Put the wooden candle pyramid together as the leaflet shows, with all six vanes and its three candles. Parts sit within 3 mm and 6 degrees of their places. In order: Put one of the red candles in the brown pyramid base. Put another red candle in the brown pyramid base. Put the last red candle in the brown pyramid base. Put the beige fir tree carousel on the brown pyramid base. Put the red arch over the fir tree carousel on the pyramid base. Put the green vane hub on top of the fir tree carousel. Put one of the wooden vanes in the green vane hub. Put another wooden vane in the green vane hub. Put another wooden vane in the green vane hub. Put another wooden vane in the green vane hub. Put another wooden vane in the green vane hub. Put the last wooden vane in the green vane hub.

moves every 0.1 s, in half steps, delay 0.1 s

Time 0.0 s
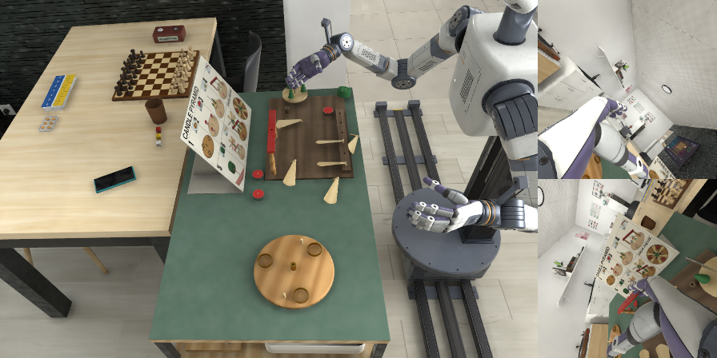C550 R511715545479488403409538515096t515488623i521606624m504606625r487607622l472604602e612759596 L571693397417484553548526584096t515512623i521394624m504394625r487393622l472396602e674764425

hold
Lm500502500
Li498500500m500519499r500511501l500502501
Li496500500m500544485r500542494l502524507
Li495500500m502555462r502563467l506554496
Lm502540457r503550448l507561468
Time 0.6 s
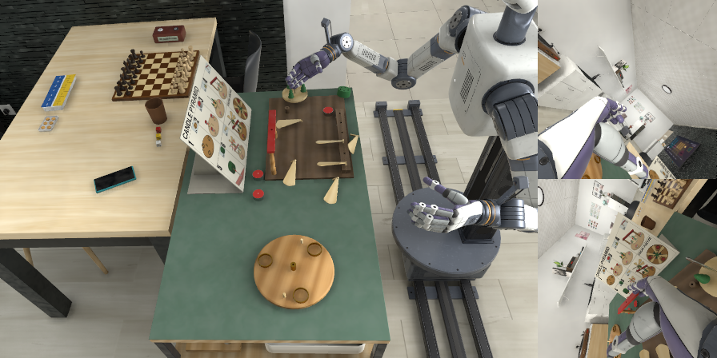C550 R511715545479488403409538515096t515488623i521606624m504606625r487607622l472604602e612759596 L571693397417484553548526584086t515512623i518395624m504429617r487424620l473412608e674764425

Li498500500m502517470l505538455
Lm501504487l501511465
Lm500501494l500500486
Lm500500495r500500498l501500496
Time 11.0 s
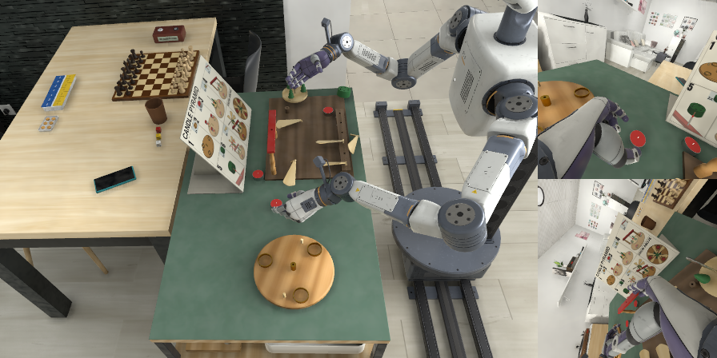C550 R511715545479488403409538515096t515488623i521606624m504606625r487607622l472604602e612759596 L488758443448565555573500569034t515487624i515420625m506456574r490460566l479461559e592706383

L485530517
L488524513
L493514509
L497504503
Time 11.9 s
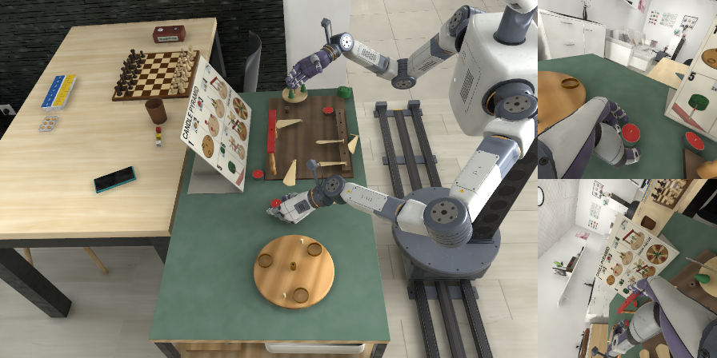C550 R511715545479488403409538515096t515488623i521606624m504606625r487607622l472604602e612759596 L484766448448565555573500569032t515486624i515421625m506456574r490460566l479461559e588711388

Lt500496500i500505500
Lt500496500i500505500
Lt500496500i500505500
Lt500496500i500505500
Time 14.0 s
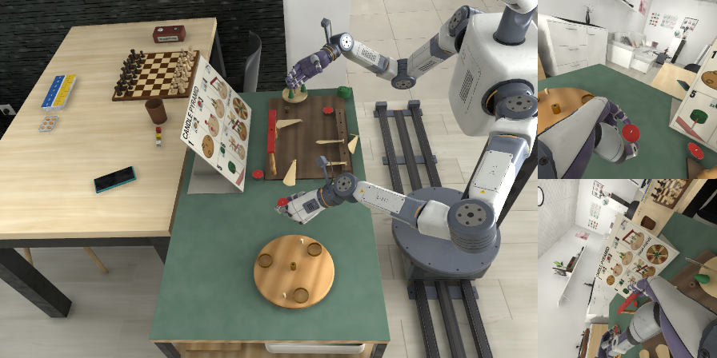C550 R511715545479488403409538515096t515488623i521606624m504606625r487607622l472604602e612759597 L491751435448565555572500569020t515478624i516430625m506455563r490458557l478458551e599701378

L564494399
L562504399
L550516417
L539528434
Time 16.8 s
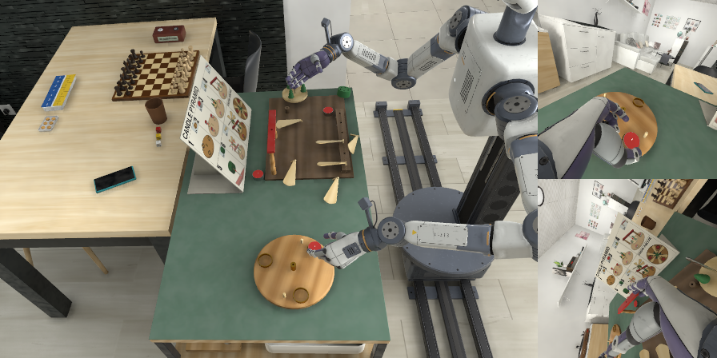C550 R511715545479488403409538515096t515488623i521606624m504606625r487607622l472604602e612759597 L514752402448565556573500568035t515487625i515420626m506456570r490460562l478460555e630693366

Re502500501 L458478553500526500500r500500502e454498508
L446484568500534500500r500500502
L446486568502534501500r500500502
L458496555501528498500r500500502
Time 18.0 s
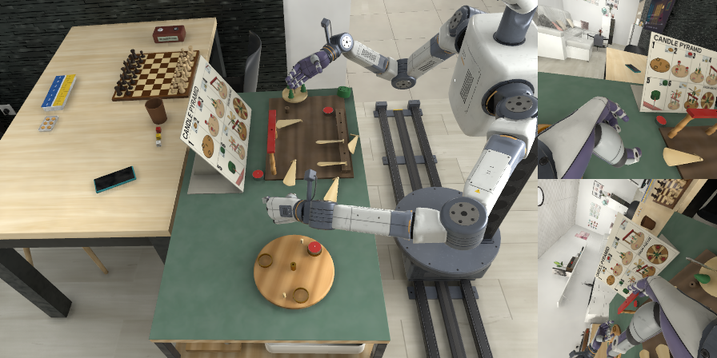C550 R511715545479488403409538515096t515488623i521606624m504606625r487607622l472604602e612759597 L485746442496564577600499507034t515487625i515420626m506457574r490460566l479461559e590705385

L439518593499504502500
L443524592
L454528581e450508575
L471530560e467508557
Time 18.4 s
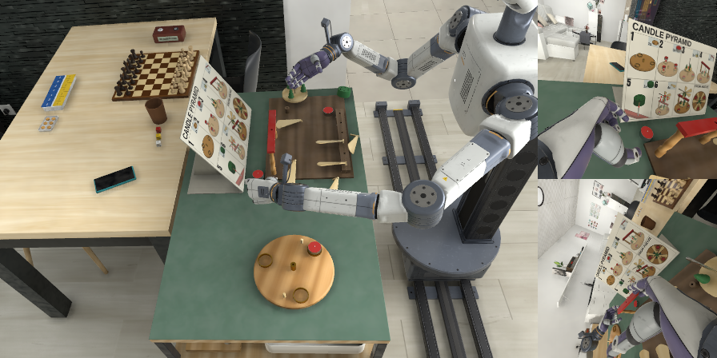C550 R511715545479488403409538515096t515488623i521606624m504606625r487607622l472604602e612759597 L471750462501564577600499500034t515487625i515420626m506457574r490460566l479461559e574710403

L484520533
hold
L500502500
hold
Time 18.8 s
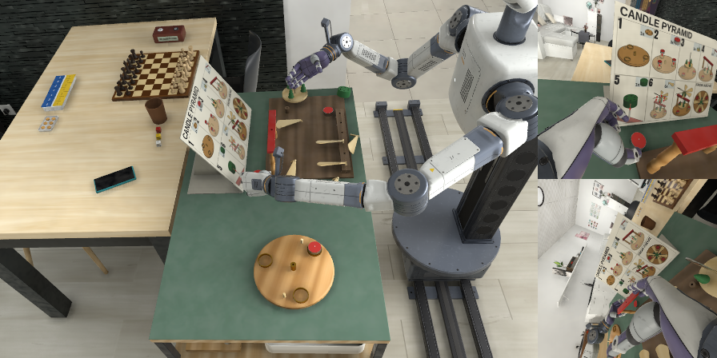C550 R511715545479488403409538515096t515488623i521606624m504606625r487607622l472604602e612759597 L467754471500564577600499501034t515487625i515420626m506457574r490460566l479461559e570711412

hold
L499512510
L500530523
L500540531
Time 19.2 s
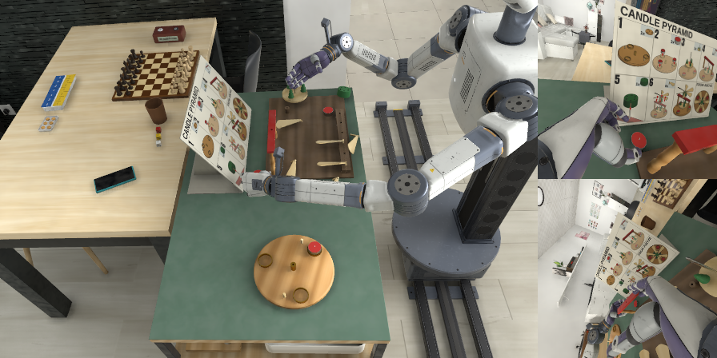C550 R511715545479488403409538515096t515488623i521606624m504606625r487607622l472604602e612759597 L467755472500564577600499501034t515487625i515420626m506457574r490460566l479461559e570712412

L498538529
L499532525
L500526521
L501518513
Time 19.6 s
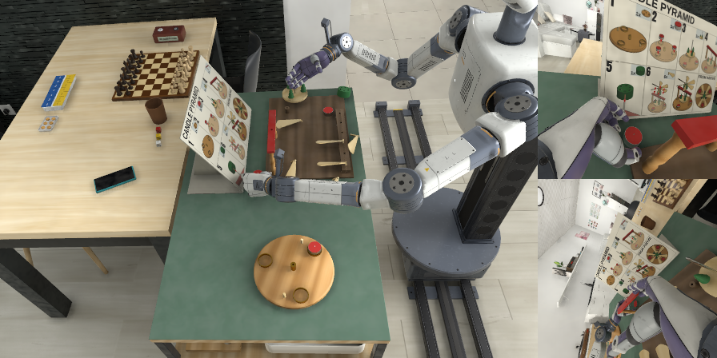C550 R511715545479488403409538515096t515488623i521606624m504606625r487607622l472604602e612759597 L467763478500564577600499501034t515487625i515420626m506457574r490460566l479461559e569716418

hold
hold
L499502502t499498500i500502500
Lt499495500i500505500
hold
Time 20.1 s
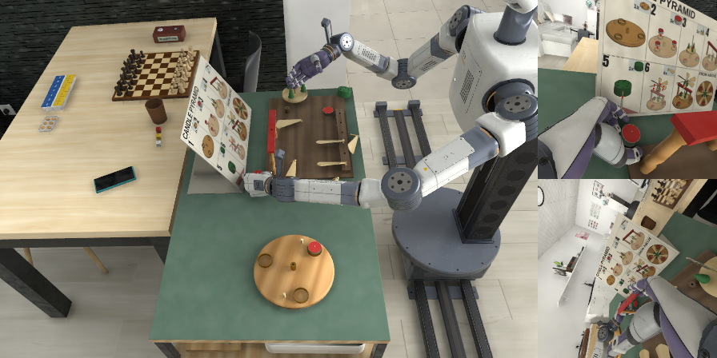C550 R511715545479488403409538515096t515488623i521606624m504606625r487607622l472604602e612759597 L467765479500564577600499501033t516487625i515421626m506457574r490460566l479461559e568718419

Li500506500
L500502500t498496500i499506500
Lt498495500i499506500
Li500506500
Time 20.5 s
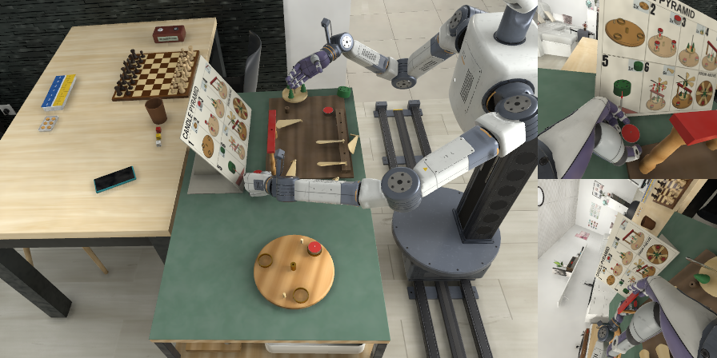C550 R511715545479488403409538515096t515488623i521606624m504606625r487607622l472604602e612759597 L467765480500564577600499501026t517483625i515428626m506457574r490460566l479461559e568718419

Lt498494500i500507500
Lt498494499i500505499
Li501506499
Lt499488497i502510497m500500498r500500498l500500498
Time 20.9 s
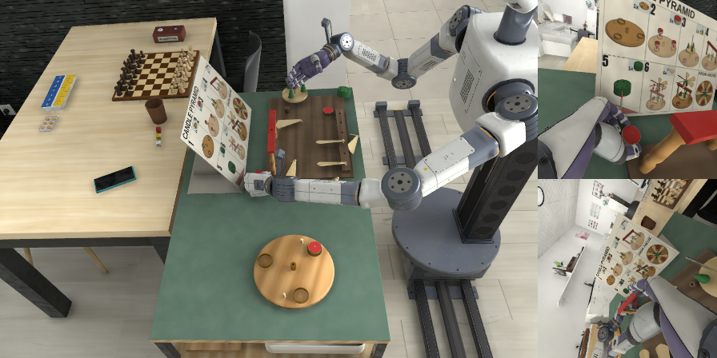C550 R511715545479488403409538515096t515488623i521606624m504606625r487607622l472604602e612759597 L467765480500564577600499501022t517481625i515432626m507457574r490460566l479461559e568718419

Lt499483496i502515495m500500497r500500497
Li502515496m500500497r500500497l501500497
Lm500500497r500500497
L500488500m500500497r500500497l501499497
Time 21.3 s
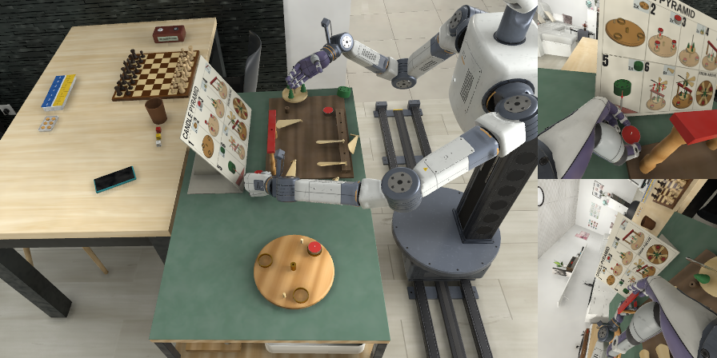C550 R511715545479488403409538515096t515488623i521606624m504606625r487607622l472604602e612759597 L467766480500564577600499501021t517480624i515433625m507457571r490460563l479461557e568718419

L500470500m500500497r500500497
L499446489t500488498i501513497m500500497r500500497l500500498
L503428476t501493499i501509498m500500497r500499497l500500498e503454461
L504414464i501508498m500500497e507446454
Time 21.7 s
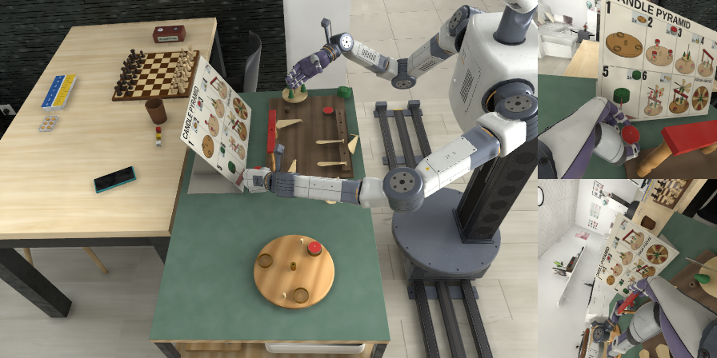C550 R511715545479488403409538515096t515488623i521606624m504606625r487607622l472604602e612759597 L467757478500564577600499501021t515480624i515432626m507457567r490460559l479460554e568714416

L505410460m500499498l500499499e508446457
L506408458r499498499
L506406458m500499500l500499500
L506408458
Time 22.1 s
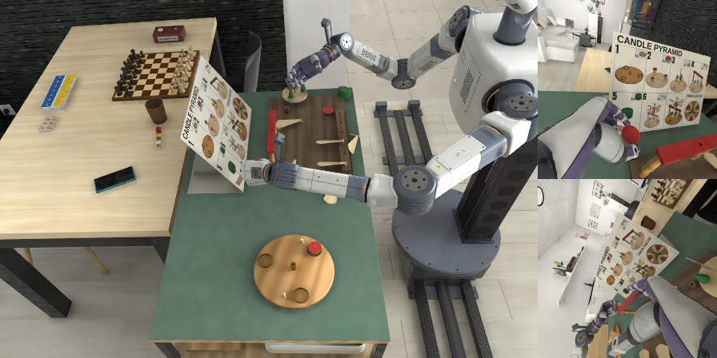C550 R511715545479488403409538515096t515488623i521606624m504606625r487607622l472604602e612759597 L468738469499564577600499501022t516480624i515432626m507456564r490458557l479460553e570703406

L505408460
L504418464
L504432470e508464486
L503458480
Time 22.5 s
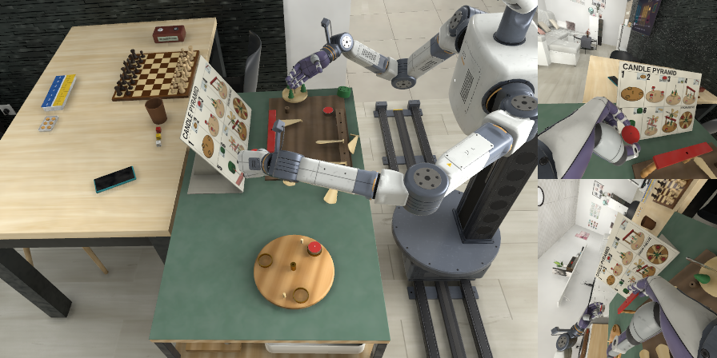C550 R511715545479488403409538515096t515488623i521606624m504606625r487607622l472604602e612759597 L470719461500564577600499501022t516480624i515432626m507456565r490458557l478459553e573694401

L500482492
hold
hold
hold
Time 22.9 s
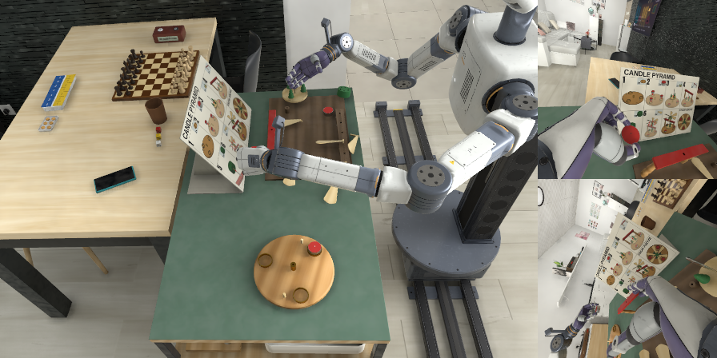C550 R511715545479488403409538515096t515488623i521606624m504606625r487607622l472604602e612759597 L470715459500564577600499501022t516480624i515432626m507456565r490458557l478459553e574691400

L503500497
L504500487500496500500t502492499m500500501r500500501
L506500471500492500500
L511498453500488500500e526502468
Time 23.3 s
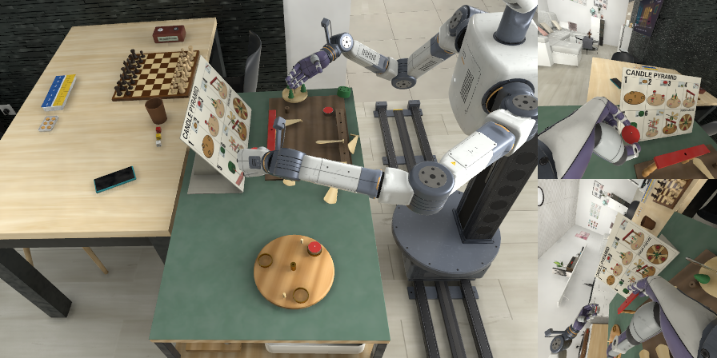C550 R511715545479488403409538515096t515488623i521606624m504606625r487607622l472604602e612759597 L470715457498564577600499503022t517480624i515432625m507456565r490458558l478459553e574691399

L515496433500480500500e537506456
L519494416500474500500e553506446
L526490401500468500500e562500441
L530488392500462500500e564494441
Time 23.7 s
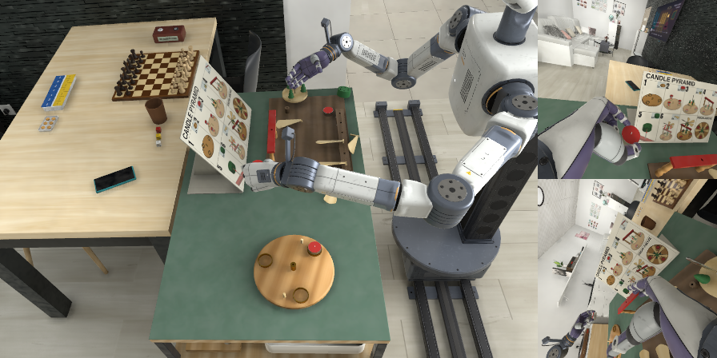C550 R511715545479488403409538515096t515488623i521606624m504606625r487607622l472604602e612759597 L473714441485564575598499519022t517480624i515432625m507456565r490458558l478459553e582691390

L530486392500460500500e569490447
L531486397500460500500e565488454
L531482397500458500500e563488460
L535478398500458500500
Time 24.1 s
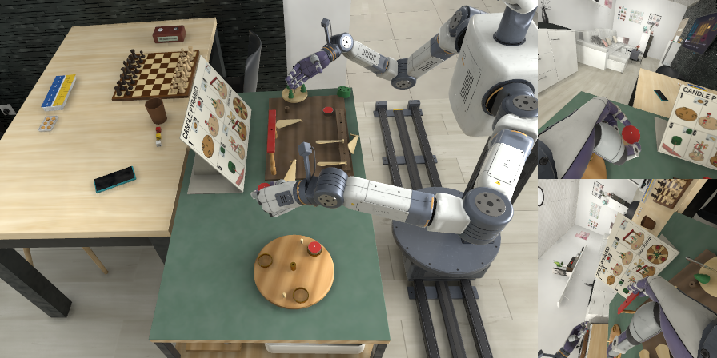C550 R511715545479488403409538515096t515488623i521606624m504606625r487607622l472604602e612759597 L479711418463564567588500548022t517480624i515432625m507456565r490458558l478459553e597689378

L538476394500456500500
L542472393500452500500
L547466393500450500500t500491499i501509498r500500499
L551462392498450499500t500489499i501510498m500500499l500500499e555490482
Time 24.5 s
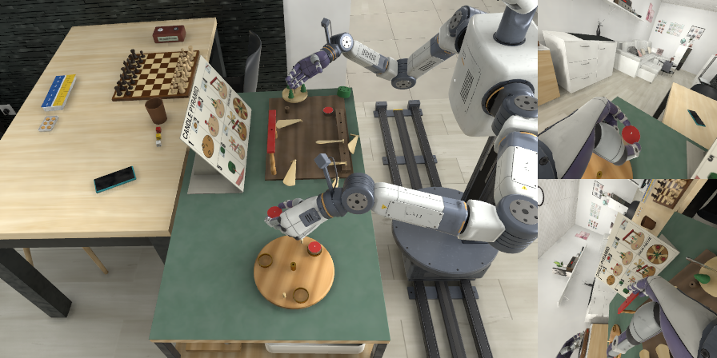C550 R511715545479488403409538515096t515488623i521606624m504606625r487607622l472604602e612759597 L488705394442564551566500575022t517480624i515432625m507456565r490458558l478459553e611688371

L553460399498452499500t500488498i502512497m500500498r500499498e546488486
L549462416500460500500t500487498i502513497l500499499e536492489
L538472440501472498500t500485497i502515496l500499499
L522484465501482498500i503516496m500499499
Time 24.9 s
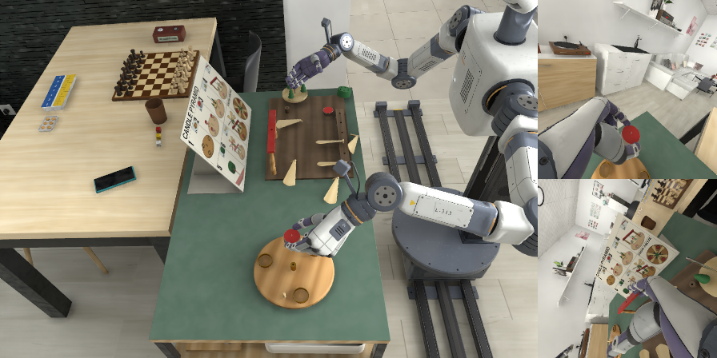C550 R511715545479488403409538515096t515488623i521606624m504606625r487607622l472604602e612759597 L498697373429564529539500592021t517480625i515432626m507456564r490457557l478458552e621686367

L508494486t501485497i503516496
Lt501488498i502513497
Lt500492499i500508498
Lt500493499m500501501
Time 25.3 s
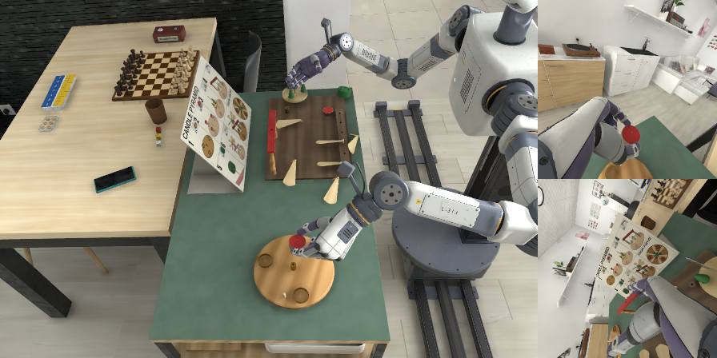C550 R511715545479488403409538515096t515488623i521606624m504606625r487607622l472604602e612759597 L500696369428564526534500594022t517480625i515432626m507455563r490457556l478458551e623686367

Lr500500501l501501501
L500522500m500501502
L500552500
L500582500
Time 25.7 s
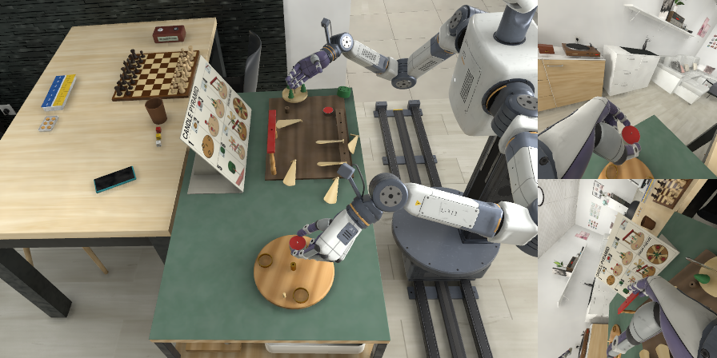C550 R511715545479488403409538515096t515488623i521606624m504606625r487607622l472604602e612759597 L500699369428564526534500594022t517480625i515432625m507456564r490457557l478459552e623686367

L500600500
L500610500
L500614500
L500612500
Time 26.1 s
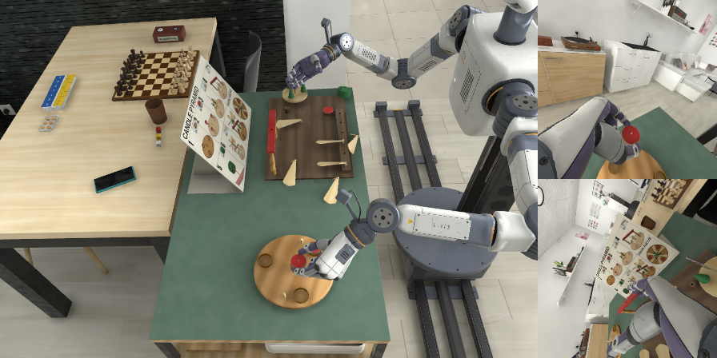C550 R511715545479488403409538515096t515488623i521606624m504606625r487607622l472604602e612759597 L500721369428564526534500594022t517480625i515432625m507456565r490457557l478459552e625689367

L500610500
L500608500e481510503
L502606501
L500586500t501491498r500501501
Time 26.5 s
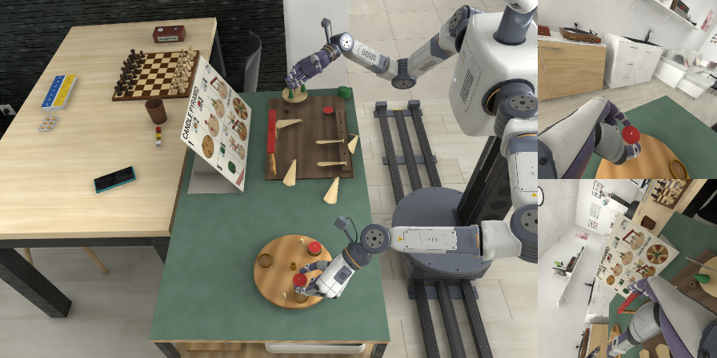C550 R511715545479488403409538515096t515488623i521606624m504606625r487607622l472604602e612759597 L500745369428564526534500594022t517480625i515432625m507456565r490457557l478459552e622692367

L502568501r500501500
L500536500t501492499
hold
hold
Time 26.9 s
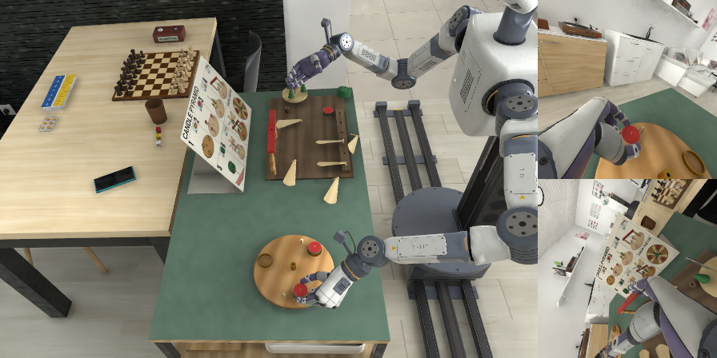C550 R511715545479488403409538515096t515488623i521606624m504606625r487607622l472604602e612759597 L500757369428564526534500594022t517480625i515432625m507456565r490458558l478459552e618696368

hold
hold
L501508498
L501518496
L501520498
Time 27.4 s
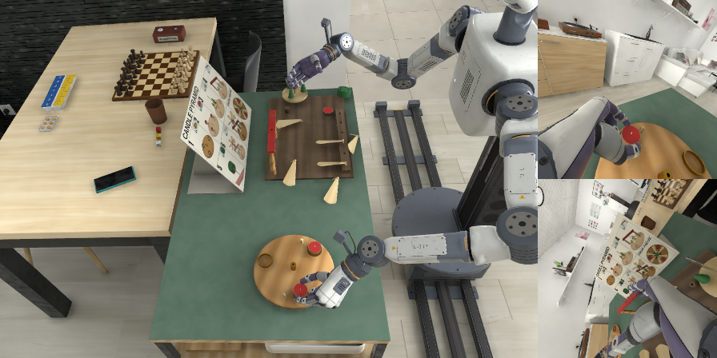C550 R511715545479488403409538515096t515488623i521606624m504606625r487607622l472604602e612759597 L500758369428564526534500594022t517480625i515432625m507456565r490458558l478459552e618696369

L501516498
L501508498
hold
hold
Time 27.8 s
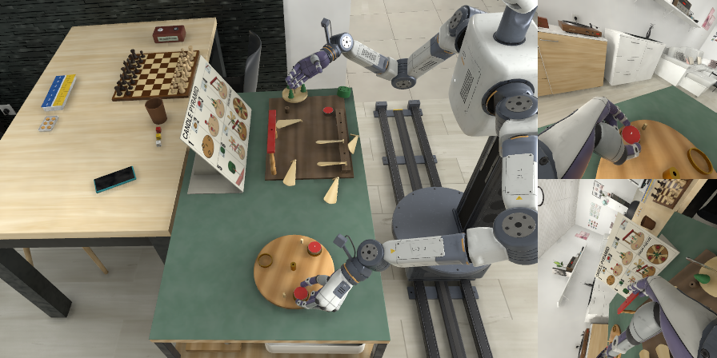C550 R511715545479488403409538515096t515488623i521606624m504606625r487607622l472604602e612759597 L500761369428564526534500594022t517480625i515432625m507456565r490458558l478459552e617697369

Lt500494499i501506499
L500498500t500498500i500502500
Lt500501500i500499500
L502496501t500503500i500497500
L507484498t500505500i500495500
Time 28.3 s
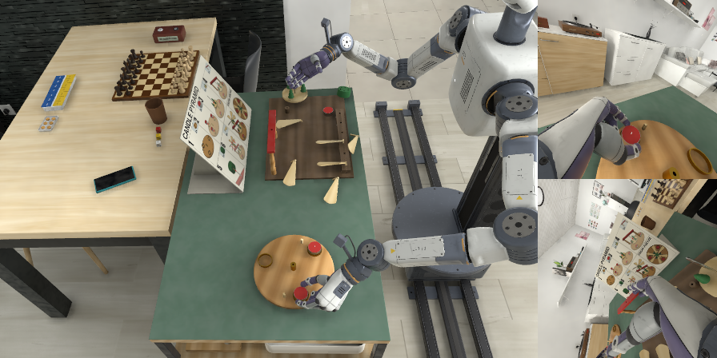C550 R511715545479488403409538515096t515488623i521606624m504606625r487607622l472604602e612759597 L500761369428564526534500594024t517482625i514431626m507456565r490458558l478459552e617697369

L514468496t499509500i500488500m500501504r500500503l500501503
L516460494t499504500i501491500m500500506r500500504l500501504
L518458495t499501500m499500506r500501503l500501503
L521464498500500500500m499500505r500500502l500500502
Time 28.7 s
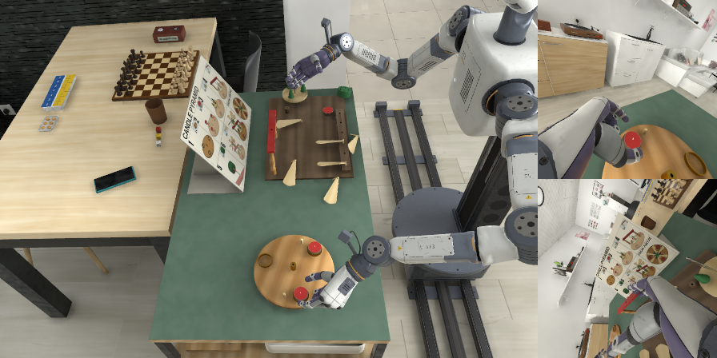C550 R511715545479488403409538515096t515488623i521606624m504606625r487607622l472604602e612759597 L503754368428564526534500594035t516488625i515420626m507456570r490458561l478460555e621695368

L523470498t499499500r500500502l500500502
L515482498m500500502r500500503
Ll501500502
Lr500500502
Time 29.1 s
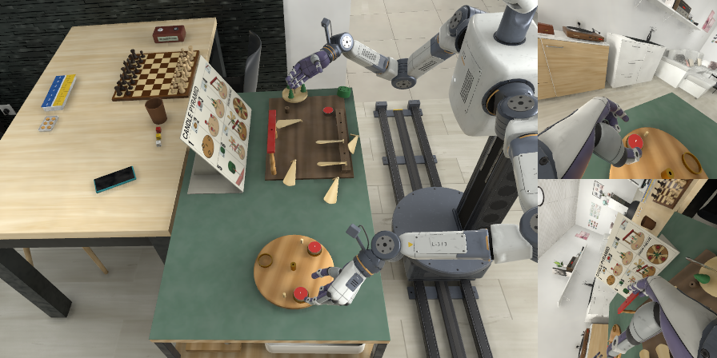C550 R511715545479488403409538515096t515488623i521606624m504606625r487607622l472604602e612759597 L507749367428564525533500594034t515487625i515420626m506457574r490459564l478460558e627693366

Lr500500502
Lr500501501l500501501
R500494500 L500494500r500501501
R500484500e501484498 L500484500e500482500
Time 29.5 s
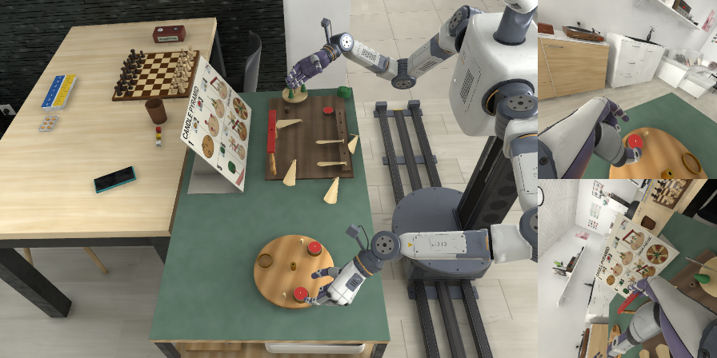C550 R511715545479488403409538515096t515488623i521606624m504606625r487607622l472604602e612759597 L507749368428564526533500594034t515487625i515420626m506456574r490459566l479461559e627693366

R500472500e501472498 L500472500e498468499
R502462501e500464500 L499462502e498462499
R500454500e498460501 L502454501e502462501
R500448500e495454503 L502450501e504458499
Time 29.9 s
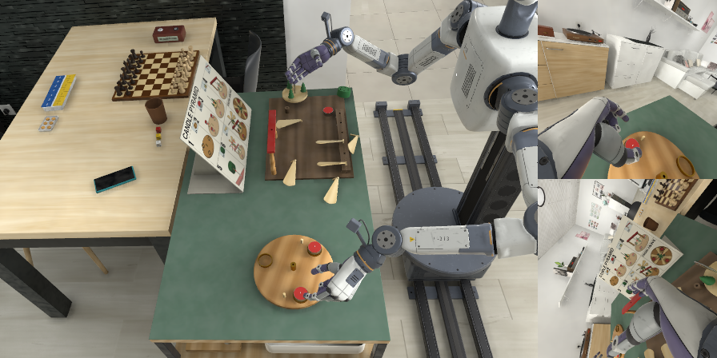C550 R511708545479488403409538515096t515488623i521606624m504606625r487607622l472604602e611754596 L507742368428564526533500594034t515487625i515420626m506456574r490460566l478461559e627687366

R500454500e498456501 L500454500e500456500
R500462500e500460500 L500460500e498458499
R500462500e501462498 L498460499e500462500
R500462500e502460499 L500462500e500462500
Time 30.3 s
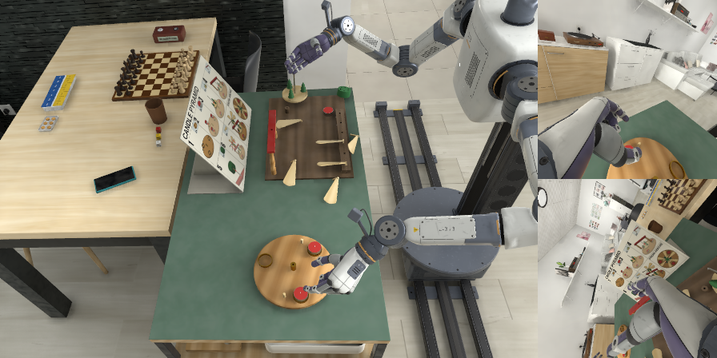C550 R511698545479488403409538515096t515488623i521606624m504606625r487607622l472604602e611745597 L507732368428564526533500594034t515487625i515420626m506456574r490460566l478461559e628678366

R500456500e500458500 L500458500e500458500
R500460500e500458500 L500458500e498458499
R500460500e500460500 L500460500e500458500
R500460500e500460500 L500460500e500460500
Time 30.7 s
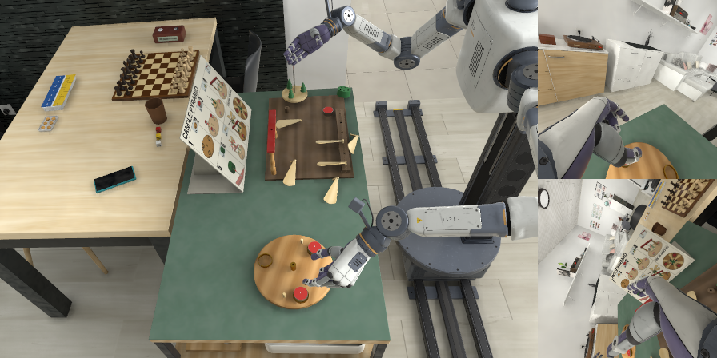C550 R511689545479488403409538515096t515488623i521606624m504606625r487607622l472604602e611736597 L507723368428564526533500594034t515487625i515420626m506456574r490460566l478461559e628669366

R500462500e500460500 L500462500e500460500
R500462500e502460501 L500464500e500460500
R500458500e500458500 L498456499e500458500
R500458500e500458500 L500458500e500458500
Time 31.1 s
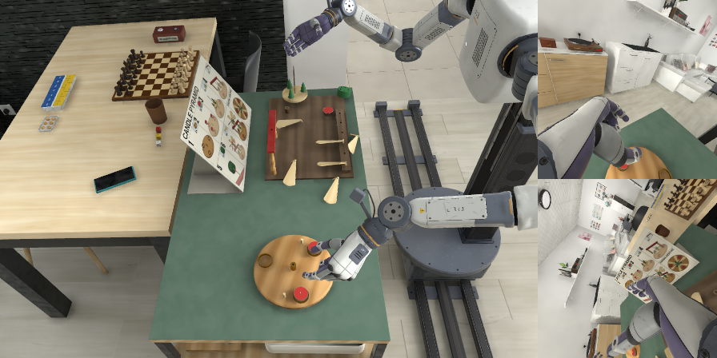C550 R511680545479488403409538515096t515488623i521606624m504606625r487607622l472604602e611727597 L507714368428564526534500594034t515487625i515420626m506456574r490460566l478461559e628660366

R500458500e500458500 L500458500e500458500
R500460500e500460500 L500460500e500460500
R500462500e500460500 L500462500e500460500
R500466500e502462499 L500466500e498462499
